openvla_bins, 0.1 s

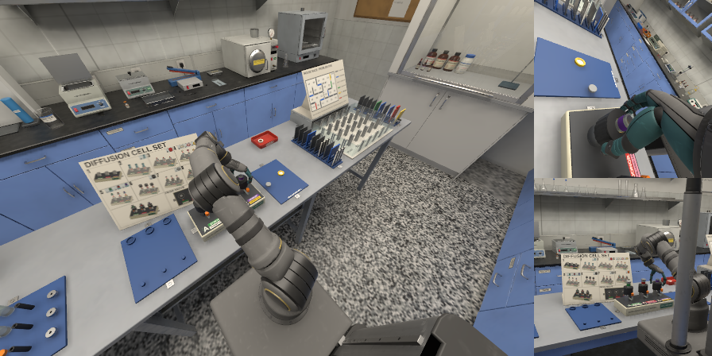R -113 4 778, 0 67 74, 98 15 -13, 60, tips 12 3 105, 18 75 106, 3 75 105. Base. Camera 697, 0 -68 -73

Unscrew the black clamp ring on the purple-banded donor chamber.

128 128 128 126 140 141 189 128 128 128 128 128 128 128 128 128 128 128 128
